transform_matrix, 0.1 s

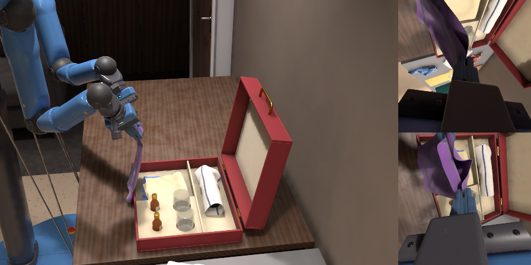R 414 -335 293, 46 30 -83, 88 -1 48, 2. L 415 -228 269, 41 -52 -75, 88 -1 48, 3. Base. Camera 385 -1734 1172, 14 84 -53, 99 -16 1
right matrix: -0.139 0.876 0.462 0.414 0.953 -0.009 0.304 -0.335 0.270 0.482 -0.833 0.293; gripper: 0.002
left matrix: 0.255 0.878 0.405 0.415 0.855 -0.010 -0.518 -0.228 -0.450 0.479 -0.753 0.269; gripper: 0.003
base: 0.000 0.000 0.000

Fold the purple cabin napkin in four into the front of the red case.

right matrix: -0.139 0.876 0.462 0.412 0.953 -0.009 0.304 -0.336 0.270 0.483 -0.833 0.294; gripper: 0.000
left matrix: 0.256 0.876 0.408 0.412 0.856 -0.009 -0.518 -0.228 -0.450 0.482 -0.752 0.270; gripper: 0.000
base: 0.020 0.000 0.000
